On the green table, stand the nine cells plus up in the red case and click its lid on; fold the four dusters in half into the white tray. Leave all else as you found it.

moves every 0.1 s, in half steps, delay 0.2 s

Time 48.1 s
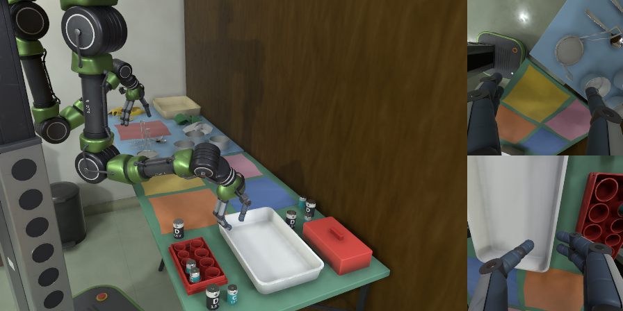C524 R508655479511599502419510442035t500474646i512526646m488525647e405616490 L398626629500600500552500585126t500575645i512426647m488426647e336617564

R587496595503482488500
R588496593503482488500
R587496595502482490500
R587496595502484490500
R587494595503484488500
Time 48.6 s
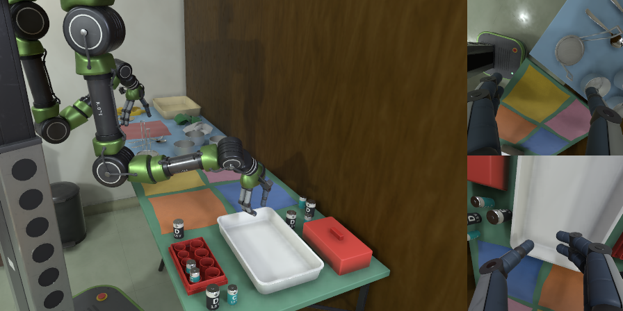C524 R528654501518598506429518432035t500474646i512526646m488525647e422616487 L398626629500600500552500585126t500575645i512426647m488426647e336617564

R586494592503482488500
R586494592503482488500
R586496592502482490500
R589498591502486490500
R592500588501488492500
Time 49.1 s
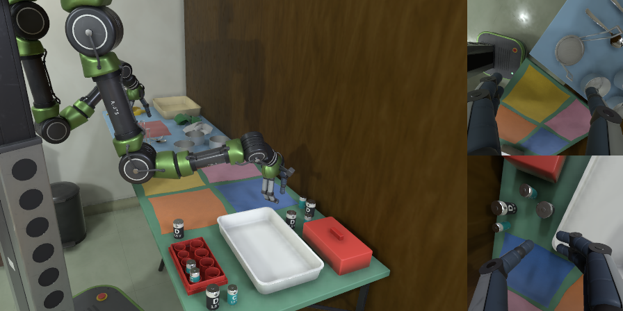C524 R547654520524597510440523424035t500474646i512526646m488525647e439613491 L398626629500600500552500585126t500575645i512426647m488426647e336617564

R592506584501490494500
R588510578500492496500
R569522561500494496500
R547530542
R523532521
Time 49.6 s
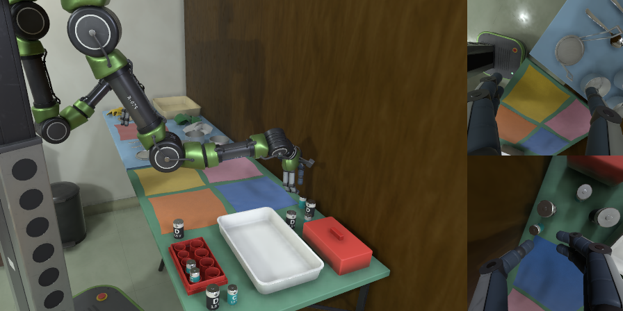C524 R566656538527595512447525419035t500474646i512526646m488525647e459605498 L398626629500600500552500585126t500575645i512426647m488426647e336617564

R510528511
hold
R499508502
hold
hold
